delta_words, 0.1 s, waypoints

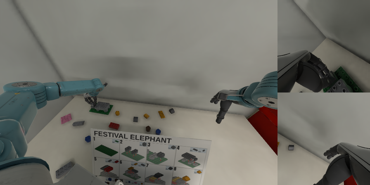R 344 326 263, 0 100 0, 40 0 92, 96, tips 15 -12 123, 21 106 124, 4 106 125. L -356 531 498, 0 100 0, 97 0 -22, 10, tips 15 -35 124, 23 -59 125, 5 -59 125. Base. Camera 585, 0 65 76, 100 0 0

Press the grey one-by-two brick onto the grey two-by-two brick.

R near 1 L down 6 ccw 1 close 10t502474489i498514494m500511495 B500500500
